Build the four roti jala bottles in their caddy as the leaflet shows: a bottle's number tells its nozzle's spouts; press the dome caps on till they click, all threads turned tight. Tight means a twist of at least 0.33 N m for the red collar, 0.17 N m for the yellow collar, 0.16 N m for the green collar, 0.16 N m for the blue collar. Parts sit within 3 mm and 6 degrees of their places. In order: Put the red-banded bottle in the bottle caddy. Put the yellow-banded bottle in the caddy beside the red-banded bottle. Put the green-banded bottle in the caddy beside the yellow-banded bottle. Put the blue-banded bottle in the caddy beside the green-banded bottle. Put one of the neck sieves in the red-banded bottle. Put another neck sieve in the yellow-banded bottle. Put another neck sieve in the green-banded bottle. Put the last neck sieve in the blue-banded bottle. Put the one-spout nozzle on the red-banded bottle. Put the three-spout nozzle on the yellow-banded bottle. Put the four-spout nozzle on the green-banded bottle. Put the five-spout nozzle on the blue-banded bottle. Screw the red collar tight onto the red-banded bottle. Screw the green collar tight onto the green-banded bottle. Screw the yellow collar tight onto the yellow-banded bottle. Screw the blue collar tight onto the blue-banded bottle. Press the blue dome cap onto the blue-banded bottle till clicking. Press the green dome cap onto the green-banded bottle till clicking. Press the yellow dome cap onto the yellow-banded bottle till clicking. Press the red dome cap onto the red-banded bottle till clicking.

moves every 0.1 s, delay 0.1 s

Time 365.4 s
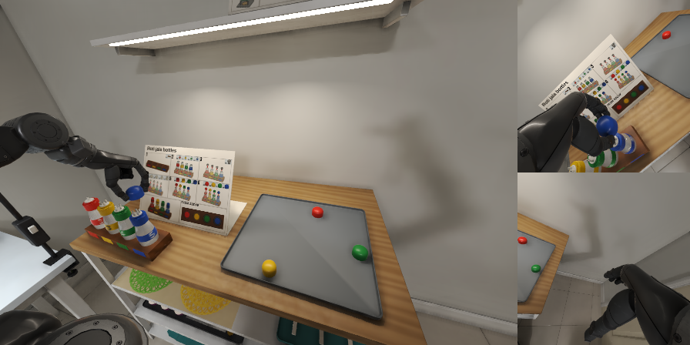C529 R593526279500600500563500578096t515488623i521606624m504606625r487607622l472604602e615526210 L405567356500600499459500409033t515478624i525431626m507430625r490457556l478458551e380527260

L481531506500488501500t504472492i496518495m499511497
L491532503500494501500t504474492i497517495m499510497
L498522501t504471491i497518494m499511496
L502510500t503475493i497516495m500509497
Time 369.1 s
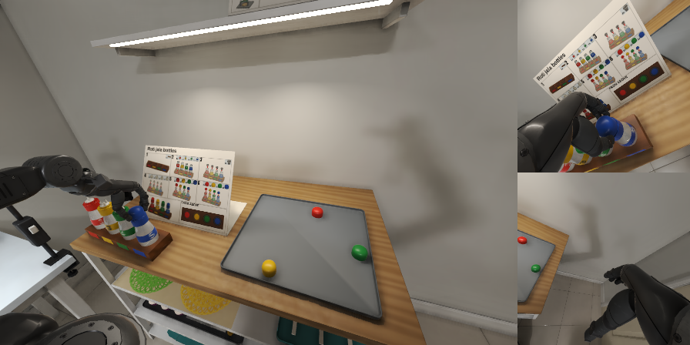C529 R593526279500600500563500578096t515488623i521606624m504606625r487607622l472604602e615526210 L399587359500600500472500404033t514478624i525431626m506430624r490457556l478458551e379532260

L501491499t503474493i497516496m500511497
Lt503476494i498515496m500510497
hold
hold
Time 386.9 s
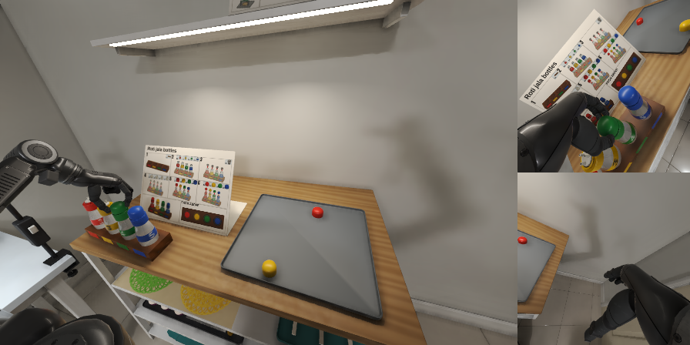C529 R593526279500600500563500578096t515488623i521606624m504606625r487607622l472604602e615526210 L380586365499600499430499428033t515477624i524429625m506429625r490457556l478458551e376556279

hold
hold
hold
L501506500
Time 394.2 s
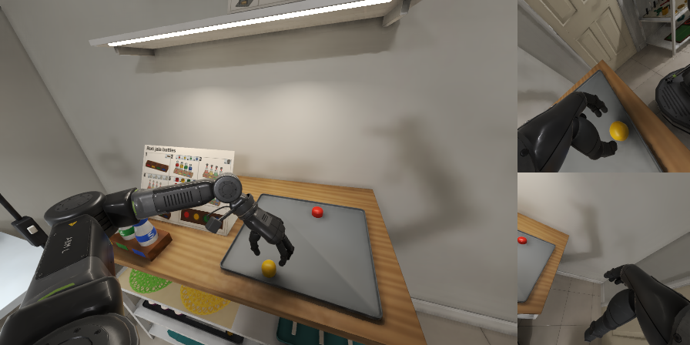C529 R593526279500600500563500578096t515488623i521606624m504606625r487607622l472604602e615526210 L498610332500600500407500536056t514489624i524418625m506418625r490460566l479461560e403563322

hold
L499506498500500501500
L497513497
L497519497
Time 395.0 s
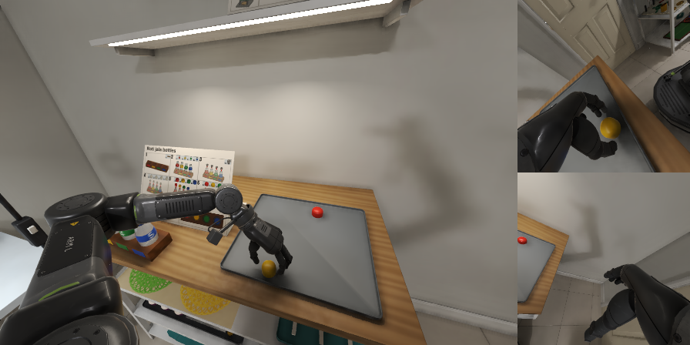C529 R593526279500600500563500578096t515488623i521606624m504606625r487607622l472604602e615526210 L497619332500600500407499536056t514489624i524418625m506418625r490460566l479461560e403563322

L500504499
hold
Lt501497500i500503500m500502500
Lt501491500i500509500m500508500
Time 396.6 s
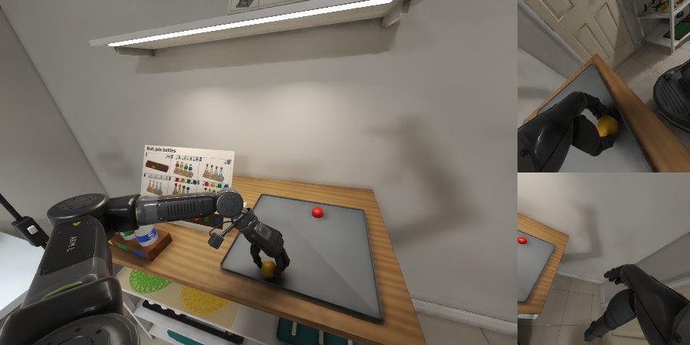C529 R593526279500600500563500578096t515488623i521606624m504606625r487607622l472604602e615526210 L497622332500600500407500536033t515477624i524430625m506429625r490460560l479460554e403563322

L500493498t502468489r500499497l500499498
L500482498
L497468501500499500500
L491455505500497500500r499499499l500499499
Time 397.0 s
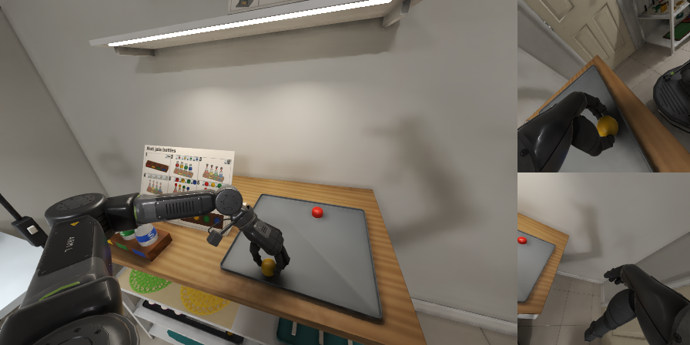C529 R593526279500600500563500578096t515488623i521606624m504606625r487607622l472604602e615526210 L497618332500600500407500536033t515477624i524430625m506429625r490459557l479459552e403563322

L480454511500493500500
L466460518500489500500
L456471524499486500500t503468489r500499499
L450478527499484500500
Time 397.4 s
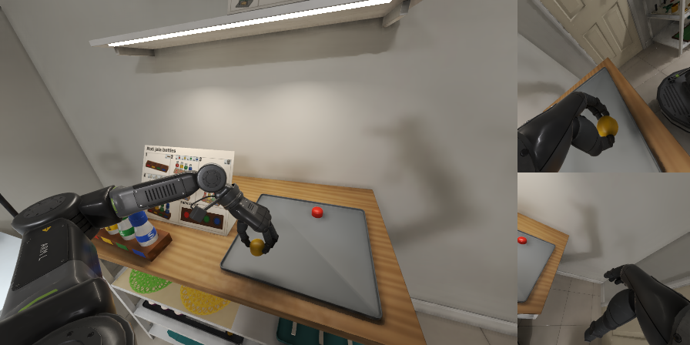C529 R593526279500600500563500578096t515488623i521606624m504606625r487607622l472604602e614526210 L488602337500600500403500526033t515477624i524430625m506429625r490458557l478458551e397559317

L449482529500483500500
L449484529500483501500e478496470
L450484529500483501500
L450484528500484501500
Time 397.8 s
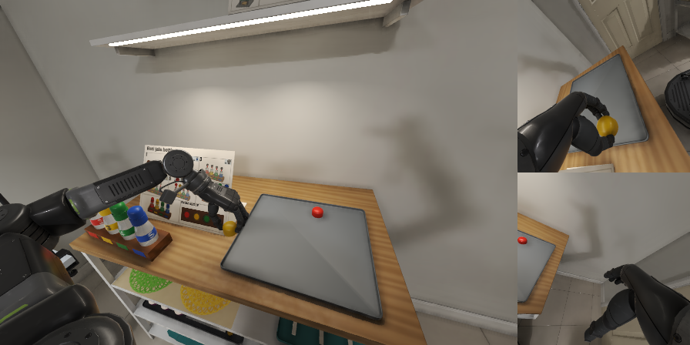C529 R593526279500600500563500578096t515488623i521606624m504606625r487607622l472604602e615526210 L469595348500600499400500504033t515477624i524430625m506429625r490458556l478458551e387556305

L448483529500483501500
L449484528500483500500
L449484528500483500500
L448484528501483501500
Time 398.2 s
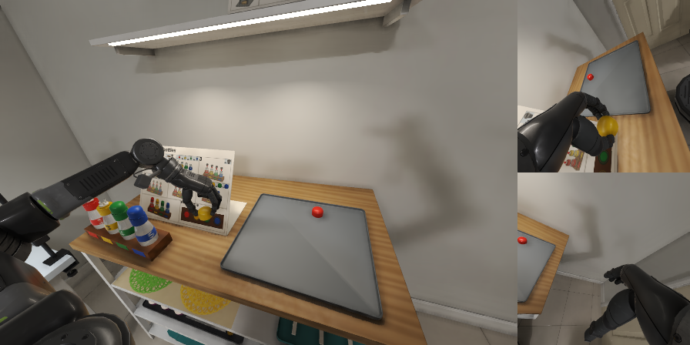C529 R593525278500600500563500578096t515488623i521606624m504606625r487607622l472604602e615526210 L449589359501600499402500481033t515477624i524430625m506429625r490458556l478458551e383555296

L448483527501483501500e496502492
L447483524500483501500
L447484521500483500500
L445484519500483501500
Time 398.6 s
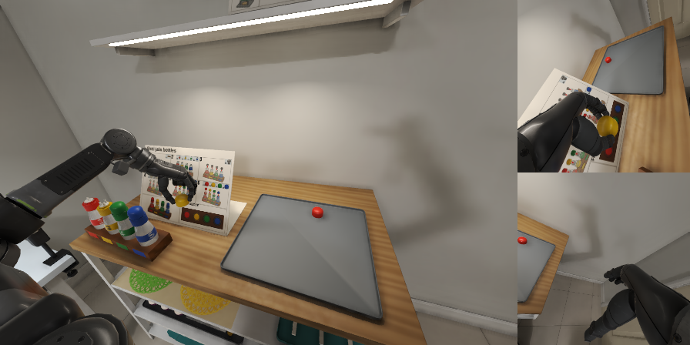C529 R593526279500600500563500578096t515488623i521606624m504606625r487607622l472604602e615526210 L429584369501600499408500460033t515477624i524430625m506429625r490458556l478458551e381555293

L444484516500483501500
L444483513500483501500
L443483509501483501500
L443483506500483501500
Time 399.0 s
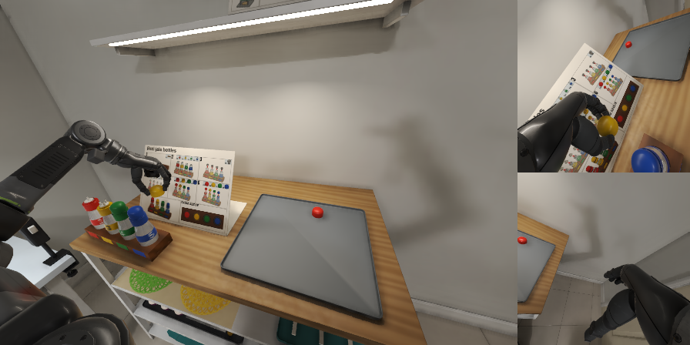C529 R593526278500600500563500578096t515488623i521606624m504606625r487607622l472604602e615526210 L407578375500600499420500440033t515477624i524430625m506429625r490458556l478458551e380554291

L441484503500484501500
L442484500500484500500
L442485496500484500500
L442485493500484501500
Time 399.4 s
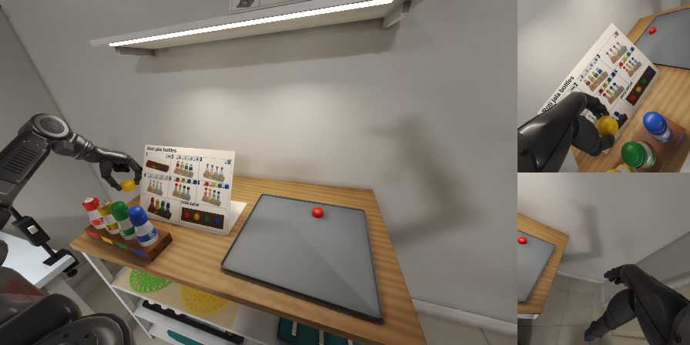C529 R594526278500600500563500578096t515488623i521606624m504606625r487607622l472604602e615526210 L384572376501600499435500424033t515477624i524430625m506429625r490458556l478458551e380552291

L446494492500485501500
L454509492500487501500
L468522494500491501500
L483526496
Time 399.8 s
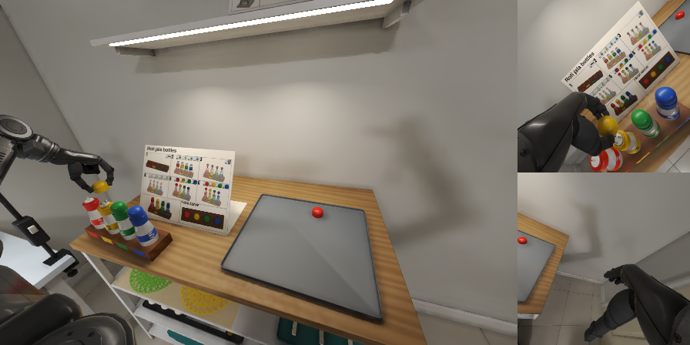C529 R594526278500600500563500578096t515488623i521606624m504606625r487607622l472604602e615526210 L364573373501600499450500413033t515477624i524430625m506429625r490458556l478458551e380551290

L495519498
L501509500
hold
L502499500
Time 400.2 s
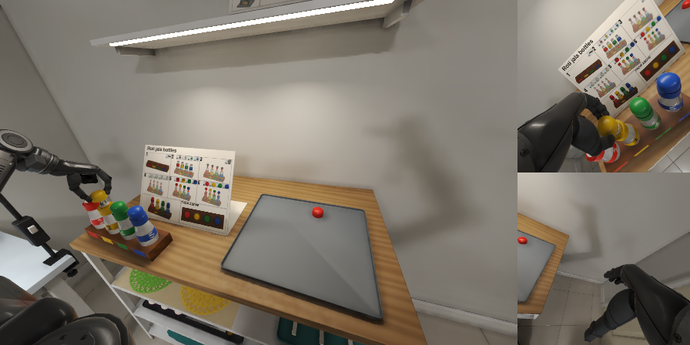C529 R594526278500600500563500578096t515488623i521606624m504606625r487607622l472604602e615526210 L361579372501600499452500412033t515477624i524430625m506429625r490458556l478458551e379553287

hold
L501500499502500500500
L499503496508500497500t504468489
L497508494514500493500
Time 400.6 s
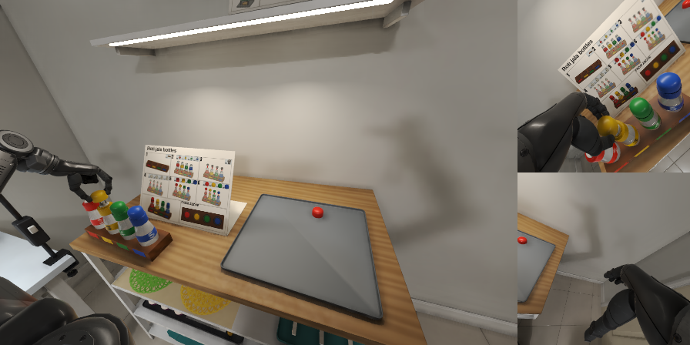C529 R594526278500600500563500578096t515488623i521606624m504606625r487607622l472604602e615526210 L362580372500600501452501413033t515477624i524430625m506429625r490458556l478458551e379553287

L497511492517500491500
L498512493516500491500
L500509496511500494500
L501505500
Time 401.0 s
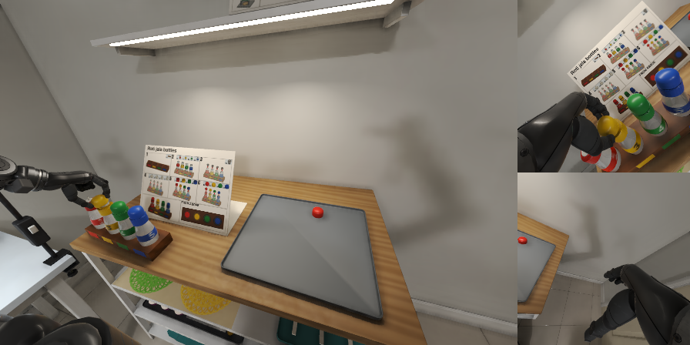C529 R594526278500600500563500578096t515488623i521606624m504606625r487607622l472604602e615526210 L361584371511597521453524415033t515477624i524430625m506429625r490458556l478458551e376562277

L504501504
L505500506499500500500
L505500506495500502500
L504500505491500505500
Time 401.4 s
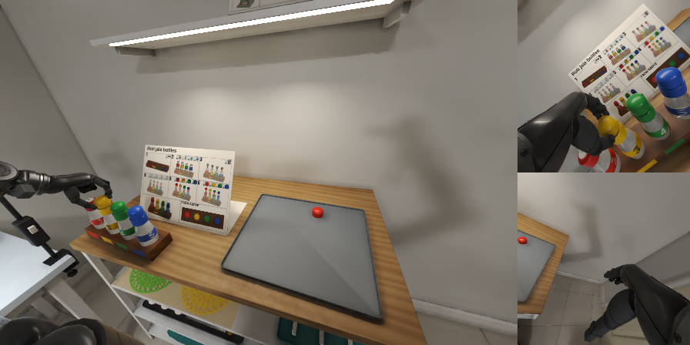C529 R594526278500600500563500578096t515488623i521606624m504606625r487607622l472604602e615526210 L361585372512597523453526415033t515477624i524430625m506429625r490458556l478458551e376564276

L504500504487500508500
L504501503486500509500
L502503501488500507500
L501503499491500505500
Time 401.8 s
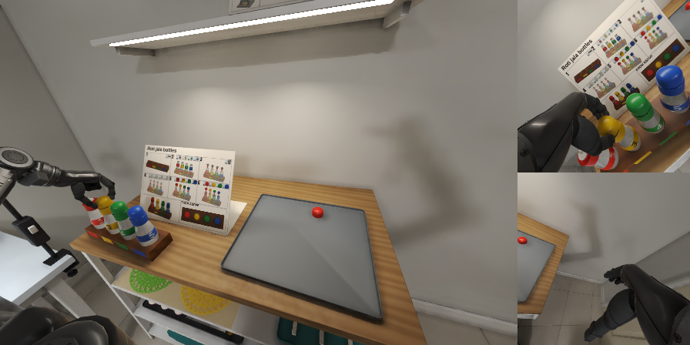C529 R594526278500600500563500578096t515488623i521606624m504606625r487607622l472604602e615526210 L362586373503600507452507413033t515477624i524430625m506429625r490458556l478458551e377559282

L500503499
hold
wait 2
L501505500
L501510499
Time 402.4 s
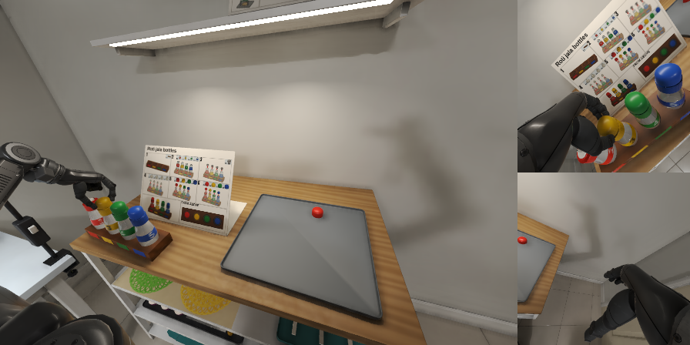C529 R593526279500600500563500578096t515488623i521606624m504606625r487607622l472604602e615526210 L361587373500600501452501412033t515477624i524430625m506429625r490458556l478458551e378556285

L501513499
L500515500
L499515501
L499513501
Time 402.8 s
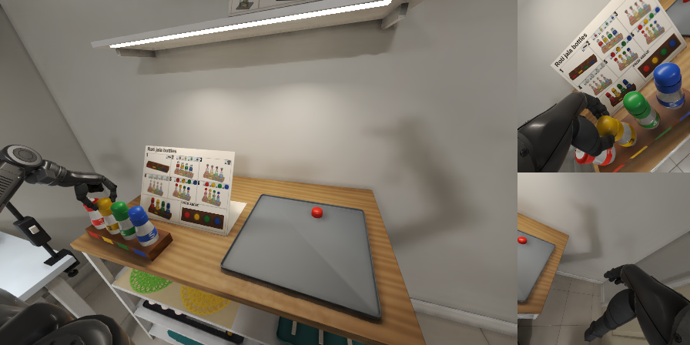C529 R593526279500600500563500578096t515488623i521606624m504606625r487607622l472604602e614526211 L362588373500600502452502412033t515478624i524430625m506430624r490458556l478458551e377557286

L498506500498500501500
L498499500
L499493501
L500489500
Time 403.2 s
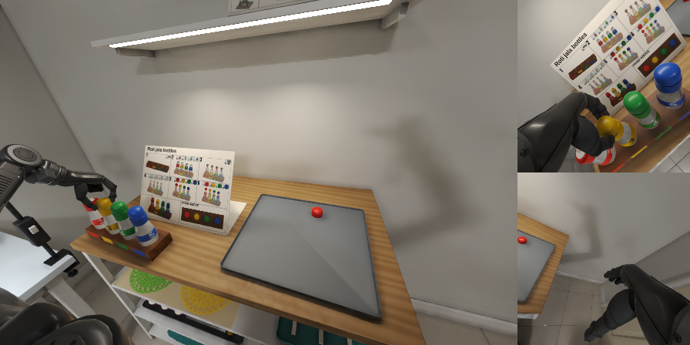C529 R593526279500600500563500578096t515488623i521606624m504606625r487607622l472604602e615526211 L361587373500600501452501412033t515478624i524431625m506430624r490458556l478458551e378557286

L501489499
L502491498
hold
hold
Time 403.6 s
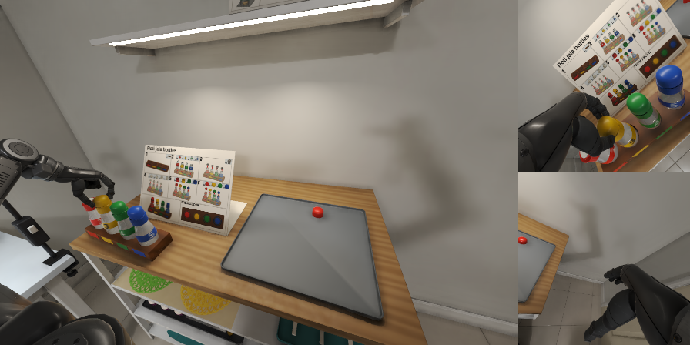C529 R594526278500600500563500578096t515488623i521606624m504606625r487607622l472604602e615526210 L362584372500600500452500412033t515478624i524431625m506430624r490458556l478458551e378556285

hold
hold
hold
L502498500
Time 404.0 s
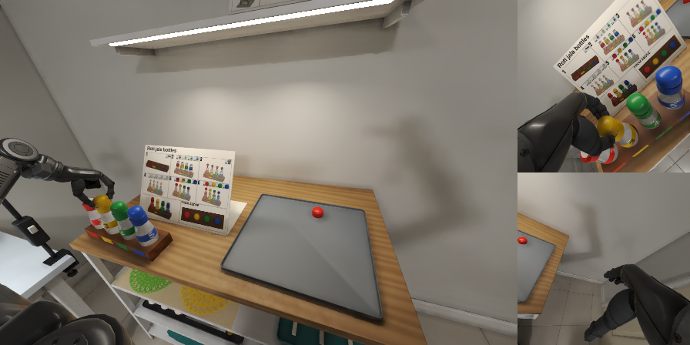C529 R594526278500600500563500578096t515488623i521606624m504606625r487607622l472604602e615526210 L362584372500600500452500412033t515478624i524431625m506430624r490458556l478458551e378555285

hold
L502499500
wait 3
L501502499
L501506499
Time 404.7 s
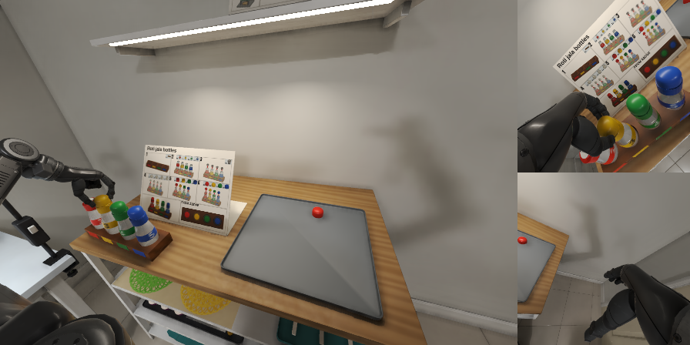C529 R594526278500600500563500578096t515488623i521606624m504606625r487607622l472604602e615526210 L362584373500600500452500412033t515478624i524431625m506430624r490458556l478458551e378556285

L501507499
L501505499t502475493i498512497m500511496
Lt500491498i499504499m500504499
Lt500501500i500499500m500499500
